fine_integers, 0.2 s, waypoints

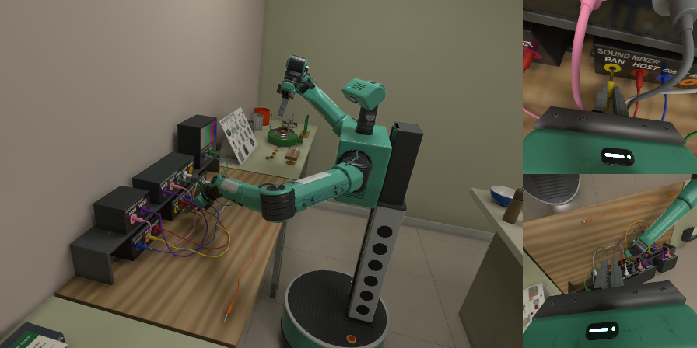R 410 92 453, 15 34 -93, 0 94 35, 5. L 715 354 49, 71 1 -71, 2 -100 0, 12. Base. Camera 157 1436 785, 21 -89 -42, -96 -26 8
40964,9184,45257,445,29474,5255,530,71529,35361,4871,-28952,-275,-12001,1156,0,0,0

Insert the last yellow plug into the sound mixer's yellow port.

40970,9193,45250,444,29475,5254,765,72121,35376,4927,-28947,-272,-12006,41,-7,2,-1
